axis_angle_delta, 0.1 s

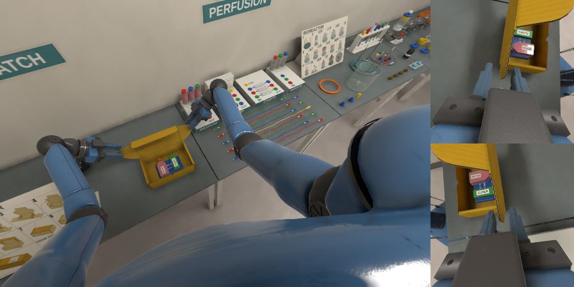R 633 -84 966, -8 68 -73, 99 12 0, 26. L 594 249 965, 8 -68 -73, -99 -12 0, 36. Base. Camera 95 -22 1668, 48 -17 -86, -33 -94 0

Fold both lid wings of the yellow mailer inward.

right position: 0.0 -0.1 0.0; rotation: -0.28 -0.81 -0.51 0.1; gripper: 0.0
left position: -0.1 -0.1 0.0; rotation: 0.27 -0.95 0.17 0.1; gripper: 0.3
base: 0.0 0.0 0.0
